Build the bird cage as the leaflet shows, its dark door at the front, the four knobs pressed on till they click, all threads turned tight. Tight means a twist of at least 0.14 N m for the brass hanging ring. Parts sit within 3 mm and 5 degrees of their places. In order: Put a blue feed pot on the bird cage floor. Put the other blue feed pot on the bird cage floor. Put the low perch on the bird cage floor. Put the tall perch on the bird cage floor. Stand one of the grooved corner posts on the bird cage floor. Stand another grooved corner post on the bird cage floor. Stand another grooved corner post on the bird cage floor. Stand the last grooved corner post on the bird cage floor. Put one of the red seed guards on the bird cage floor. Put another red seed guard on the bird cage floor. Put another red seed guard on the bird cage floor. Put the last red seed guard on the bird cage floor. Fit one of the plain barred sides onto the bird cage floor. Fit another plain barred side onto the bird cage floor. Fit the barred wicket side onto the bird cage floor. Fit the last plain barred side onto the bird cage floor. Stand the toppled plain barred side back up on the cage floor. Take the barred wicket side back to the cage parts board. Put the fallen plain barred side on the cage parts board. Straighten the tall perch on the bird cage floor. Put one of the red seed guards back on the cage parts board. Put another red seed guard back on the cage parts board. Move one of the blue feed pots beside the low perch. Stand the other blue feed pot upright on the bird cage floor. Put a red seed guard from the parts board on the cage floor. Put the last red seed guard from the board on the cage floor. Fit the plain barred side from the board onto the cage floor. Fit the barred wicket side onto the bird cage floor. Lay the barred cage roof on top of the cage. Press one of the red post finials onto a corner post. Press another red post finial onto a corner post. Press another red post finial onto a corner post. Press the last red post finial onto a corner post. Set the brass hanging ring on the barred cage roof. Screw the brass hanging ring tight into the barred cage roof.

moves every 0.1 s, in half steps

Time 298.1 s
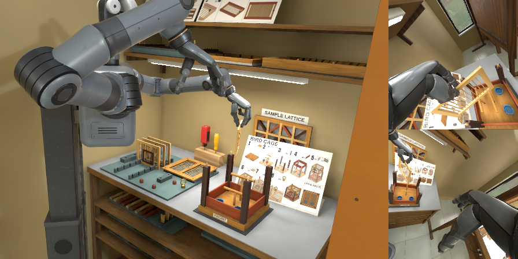C517 R503538470500600500598500521096t517487622i529606623m506607625r482607621e431524397 L555591579504600499407504537000t518462623i524444624m506446624r487463561e456565635

L558488416498534499500
L559494417498534499500
L558500419498532499500
L552514427498528499500
L543526442500524497500
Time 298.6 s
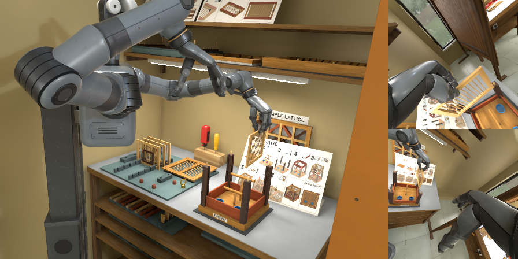C517 R503538469500600500598500521096t517487622i529606623m506607625r482607621e431524397 L571591556503600497423504564000t518462623i524444624m506446624r487463561e477566619

L525532469500514497500
L509532492498504499500
L499520502
L498506506
L499500502
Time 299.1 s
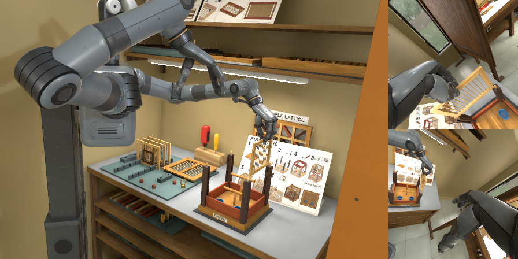C517 R503538470500600500598500521096t517487622i529606623m506607625r482607621e431524397 L574597552504600496428505569000t518462623i524444624m506446624r487463561e480568615

hold
hold
hold
hold
hold
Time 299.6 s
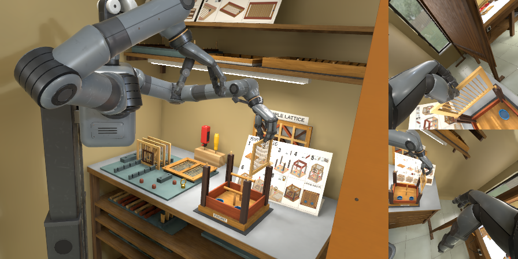C517 R503538469500600500598500521096t517487622i529606623m506607625r482607621e431524397 L574597551504600496427505569000t518462623i524444624m506446624r487463561e480568615

hold
L500508500500502497500
L498514499501504496500
L498510499502504497500
hold
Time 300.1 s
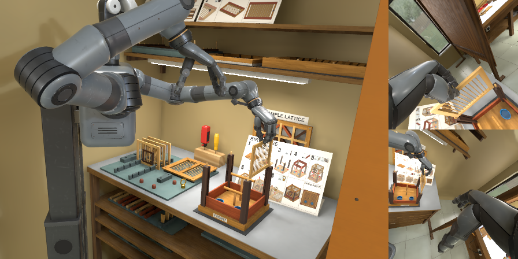C517 R503538469500600500598500521096t517487622i529606623m506607625r482607621e431524397 L574599551506600497429506570000t518462623i524444624m506446624r487463561e479569615

L498500499
hold
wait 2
L500502500
L500506500
L498510499
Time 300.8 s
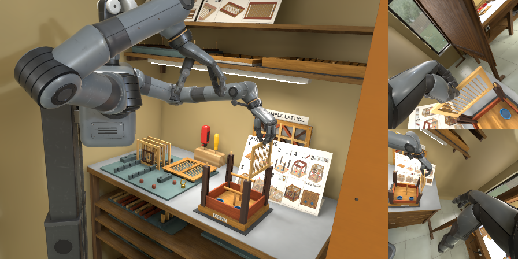C517 R503538469500600500598500521096t517487622i529606623m506607625r482607621e431524397 L574600551506600497429506570000t518462623i524444624m506446624r487463561e479569615

L497512500
L499512502
L500510500
L500506500
hold
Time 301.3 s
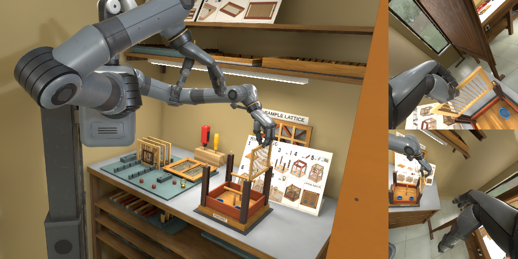C517 R503538469500600500598500521096t517487622i529606623m506607625r482607621e431524397 L574603551506600497429506570000t518462623i524444624m506446624r487463561e479571615

hold
L500498500
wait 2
L500522500
L500546500
L500566500
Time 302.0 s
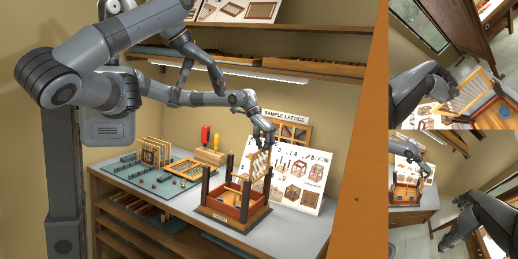C517 R503538469500600500598500521096t517487622i529606623m506607625r482607621e431524397 L574610551506600497429506570000t518462623i524444624m506446624r487463561e478573615

L500580500
L500586500e492528491
L500584500e492524491
L498570499
L498556499
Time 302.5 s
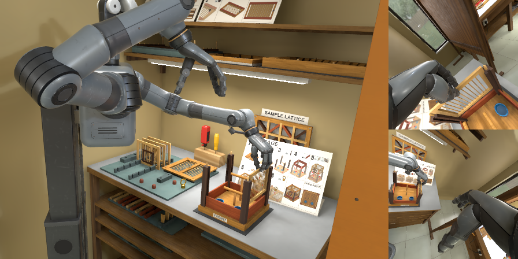C517 R503538470500600500598500521096t517487622i529606623m506607625r482607621e431524397 L574631551506600497429506571000t518462623i524444624m506446624r487463561e476580612

L499540502
L498528499
L500514500
hold
hold
hold
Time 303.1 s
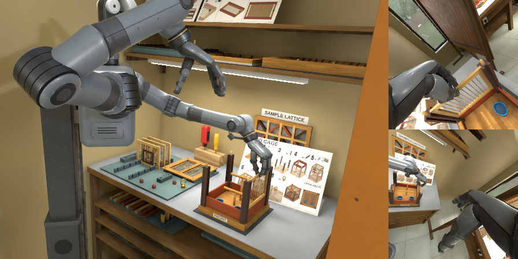C517 R503538469500600500598500521096t517487622i529606623m506607625r482607621e431524397 L574636551506600497429506571000t518462623i524444624m506446624r487463561e476583610

Lt503476490i499513495m500513493
Lt501492497i500504498m500505498
Lt500501500i500499500m500499500
Lt500501500i500499500
Lt500501500i500498500m500498500
Lt500501500i500498500m500498500
